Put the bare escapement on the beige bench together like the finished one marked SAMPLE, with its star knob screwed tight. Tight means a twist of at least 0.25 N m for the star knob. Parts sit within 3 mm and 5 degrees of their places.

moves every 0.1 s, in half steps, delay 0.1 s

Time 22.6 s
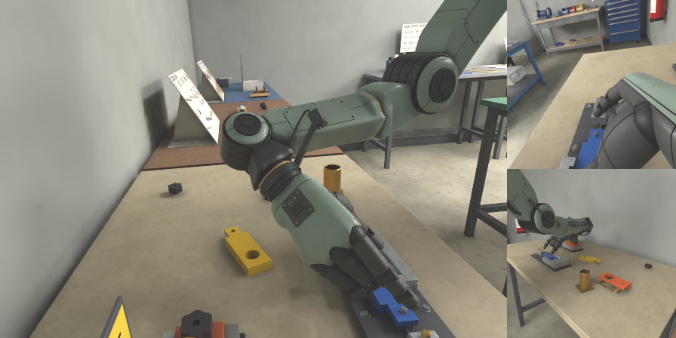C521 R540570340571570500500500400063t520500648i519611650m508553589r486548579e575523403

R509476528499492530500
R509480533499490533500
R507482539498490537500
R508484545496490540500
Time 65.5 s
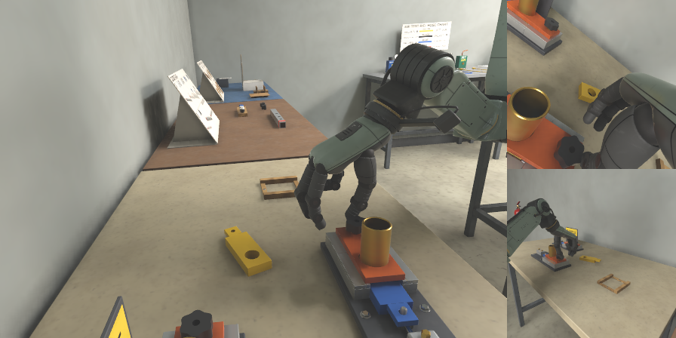C521 R533571375497600500400496492042t511527647i531589650m508589650r487549579e631546426

R507502459t509493501
R491500460t510499501
R476498470t508504501
R464498484t506507500
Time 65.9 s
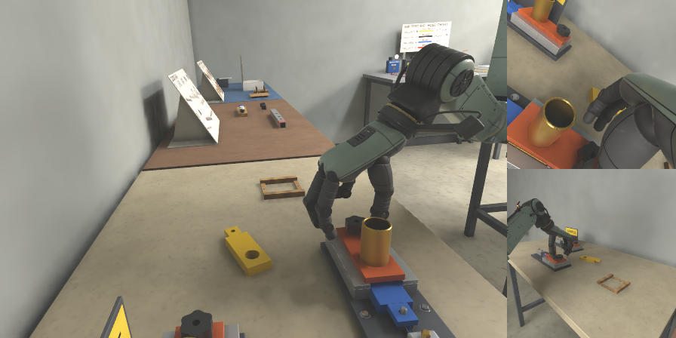C521 R534571367497600500400497492056t519513649i531589650m508589650r487549579e630546424

R462500503t503510500
R464500519t500512499
R476500532t496511499
R489498542
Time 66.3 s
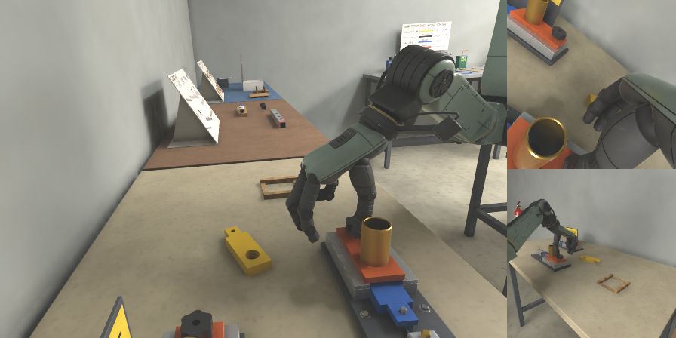C521 R527571367497600499400497492051t532518649i531589650m508589650r487549579e625545421

R508500545t486509499
R522500543t481506500
R534502531t479496501
R544508510t483487502
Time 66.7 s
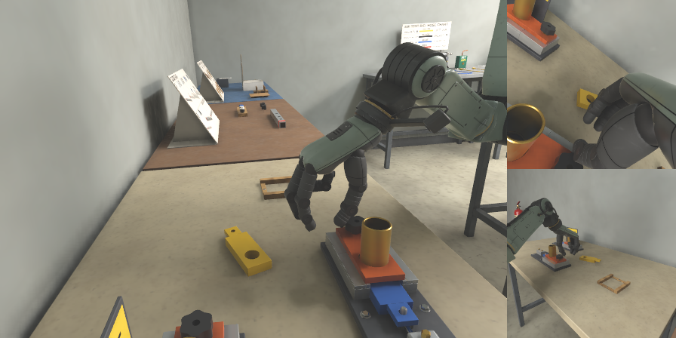C521 R529570374496600499400496493029t524541646i531589650m508589650r487549579e628545424

R545508482t489482502
R536504468501494498500t496481502
R526504475501472498500t502480503
R516502487500448500500t510487503
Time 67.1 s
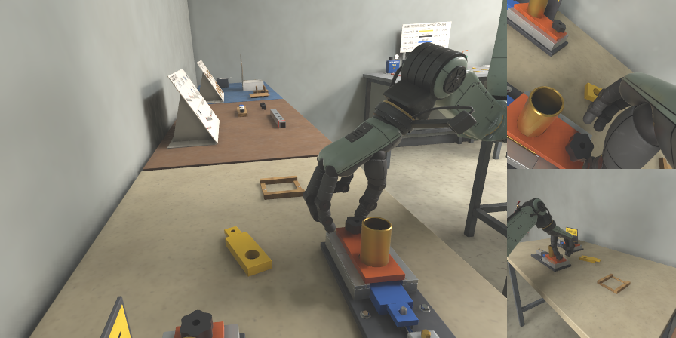C521 R536571371497600500401497488047t506523647i531589650m508589650r487549579e632546426

R508500499500438500500t509497501
R505498504497436500500t508504500
R505500504497438500500t505507500
R504500501500442500500t503505500
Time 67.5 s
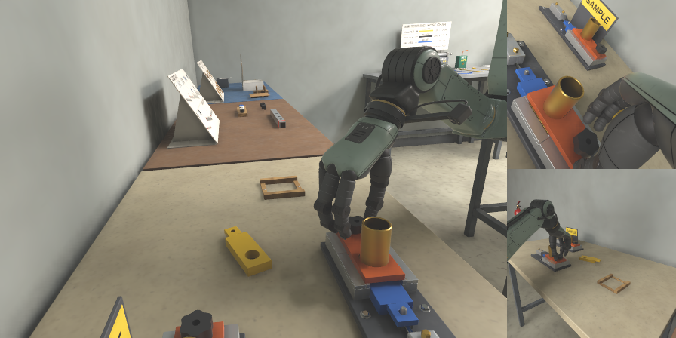C521 R538571371497600498417497445050t517519649i531589650m508589650r487549579e635546428

R503500500500452500500
R502498501498474499500t501501500
hold
R500500500500500500500
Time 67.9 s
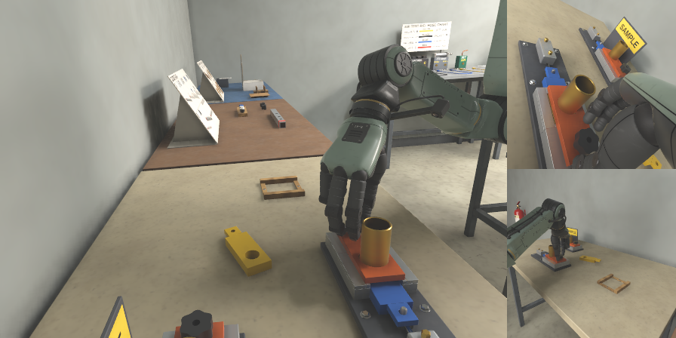C521 R539571371498600497435497424047t519523649i531589650m508589650r487549579e631546426

hold
Rt500503500i500497500m500497500
Rt500505500i500495500m500495500
Rt500505500i500495500m500495500
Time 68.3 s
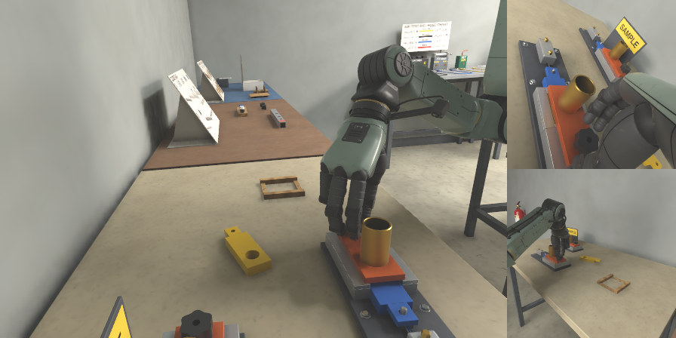C521 R539571371498600497435497424044t519524649i531587650m508587650r487549579e631546426

Rt500505500i500495500m500495500
Rt500505500i500495500m500495500
Rt500499500i500495500m500495500
Ri500495500m500495500
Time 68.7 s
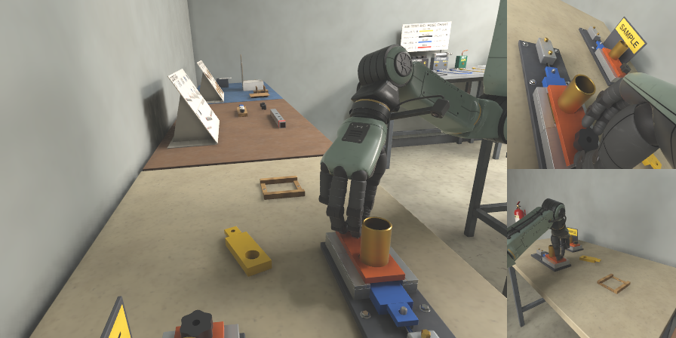C521 R539571371498600497435497424033t519528649i531580650m508581650r487549579e631546426

R500500500i500495500m500495500
Ri499494500m500495500
Rt501512498i499495499m499496498r500500499
Rt502527493i498489496m499490495r500500497
Rt504539487i497483493m499484492r500500496
R500500500500504500500t504539486i497482493m499483492
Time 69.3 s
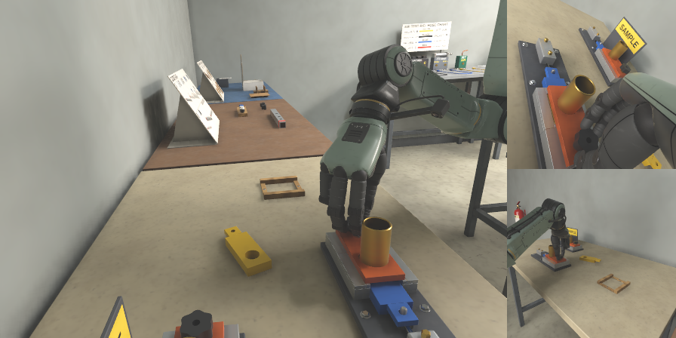C521 R539571371498600497435496424028t519529649i531576650m508576650r487549578e631546426

R500500500500518500500i497480493m499481492r500500497
R500502500500530500500t504538486r500500497
R500502500500534500500t506538486r500500497
R499500502500534500500r500501497
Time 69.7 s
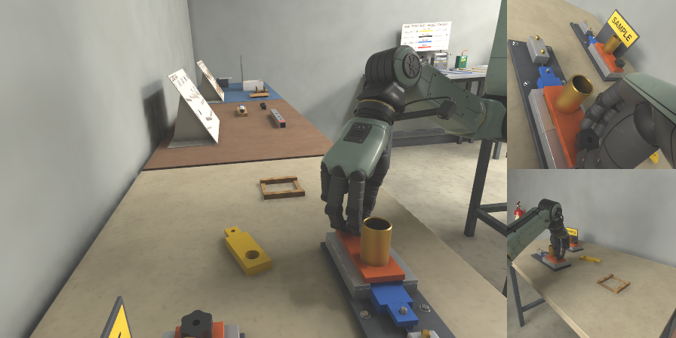C521 R539571371498600498426497432026t516531648i531575650m507576650r487549574e633546427

R499502502500534500500
R499502502500536500500t511538486r500501497
R497502503500536500500
R497502503502534501500m499480491r500501497
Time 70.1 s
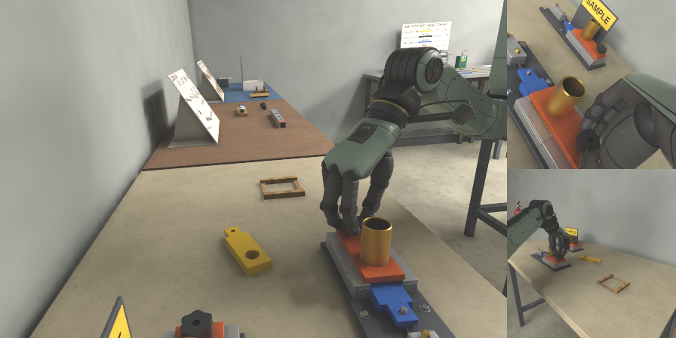C521 R539571370497600498412497453026t514531648i532574650m508577650r487550571e636546428

R500500503502524501500
R499500504500516500500t514539486r500501498
R499500502500494500500
hold
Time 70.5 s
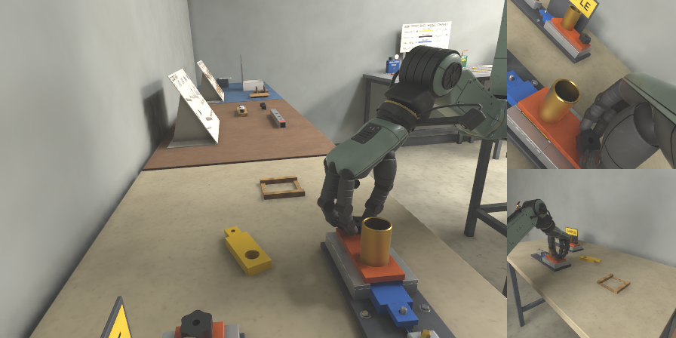C521 R539571370496600499405496470025t513531648i532574650m507577650r487551567e636546429

hold
hold
Rt514539486
Rt508520495i498490497m500490496
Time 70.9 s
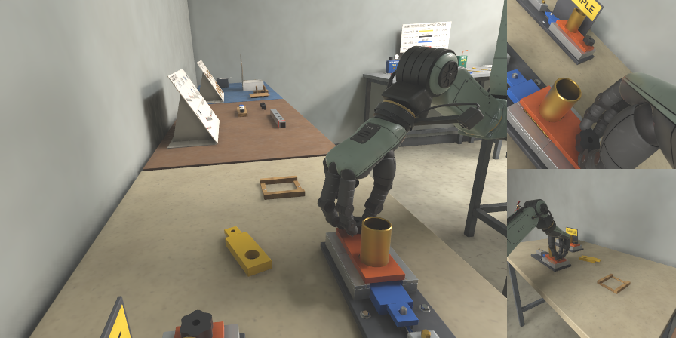C521 R539571371496600499407496464026t515531648i532574650m507577650r487551567e636546429

Rt499500500i500499500m500499500
Rt500499500i500501500m500501500
hold
Rt501500500i500501500m500501500
Ri500501500
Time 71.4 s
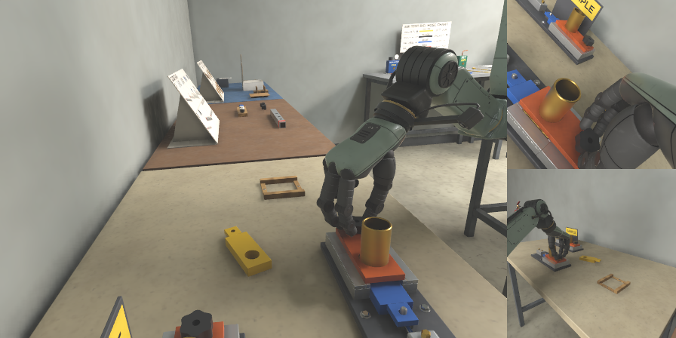C521 R539571371496600499406496465031t514528648i532577650m507579650r487551567e636546429

Rt501496500i500505500m500505500r500500501
Rt504494500i500511500m500508500r500498506
Rt505492500i498514500m501510500r500497509
Rt504497500i499509500r500497508
Ri499503500r500499506
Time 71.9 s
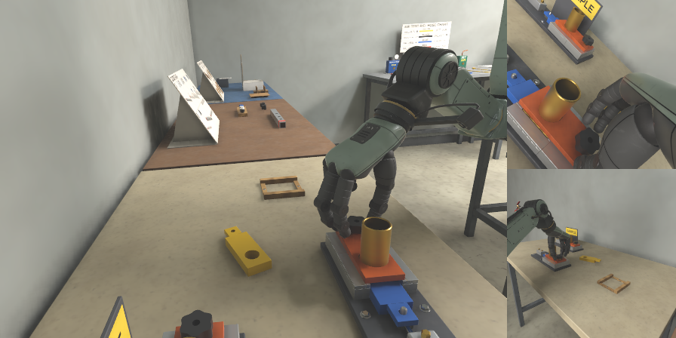C521 R539571371496600499406496465048t518521649i531589650m508588650r487549574e636546429

Rr500500504
hold
hold
R500486500
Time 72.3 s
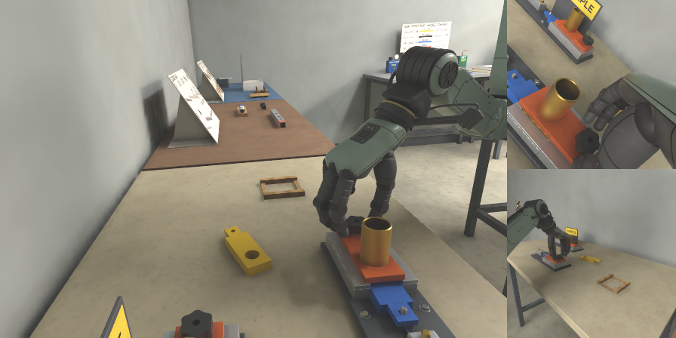C521 R539571371496600499406496465049t519522648i531590650m508590650r487548579e636546429

R500470500
R502448501
R503432505
R513420516
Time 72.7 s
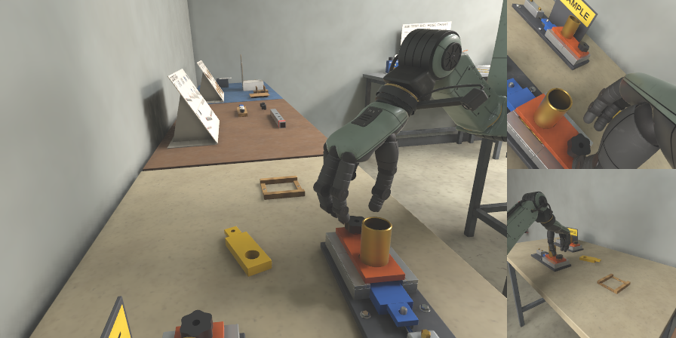C521 R539563371496600499406496465049t519522648i531590650m508590650r487548579e634546427

R521416528
R529432537
R531452538
R524472530
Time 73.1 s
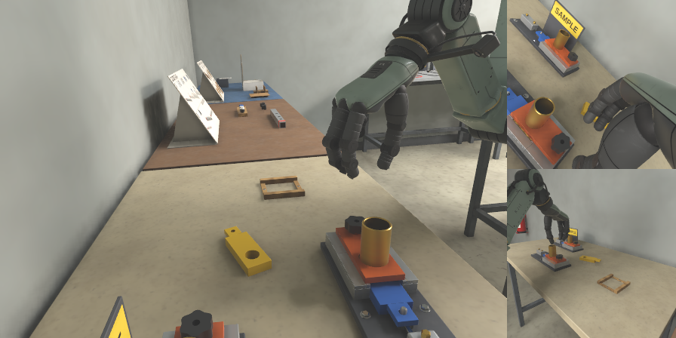C521 R544547377496600498406495465049t519522648i531590650m508590650r487548579e631546425

R515486520
R508494509
hold
R500500500
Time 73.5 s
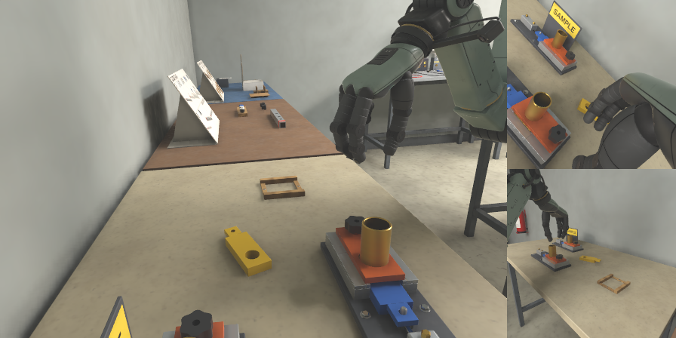C521 R547543381496600499406496465049t519522648i531590650m508590650r487548579e632546426

hold
hold
hold
hold
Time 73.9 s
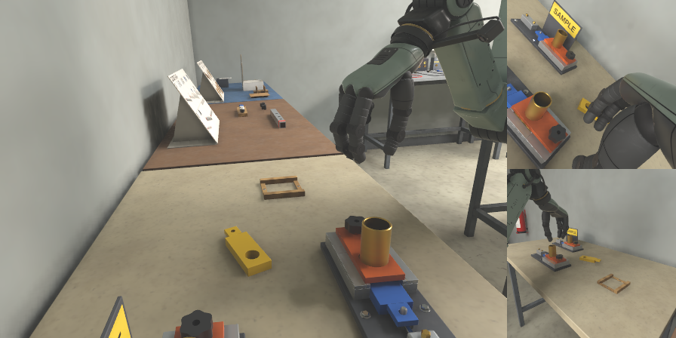C521 R547543381496600499406496465049t519522648i531590650m508590650r487548579e632546426

hold
hold
hold
hold
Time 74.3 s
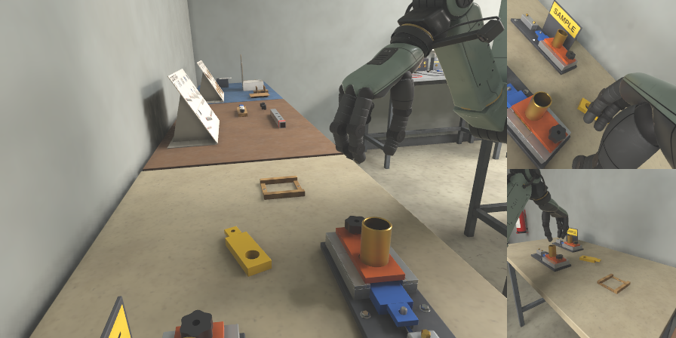C521 R547543381496600499406496465049t519522648i531590650m508590650r487548579e632546426

done
